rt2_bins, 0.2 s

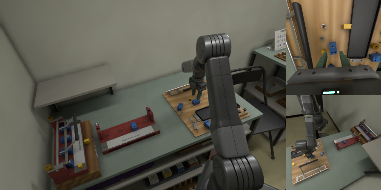R 367 -513 79, 0 1 -100, -85 53 0, 40. Base. Camera 107 386 851, 47 -62 -63, -84 -54 -10

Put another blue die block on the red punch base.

0 127 125 121 128 128 128 161 128 128 128
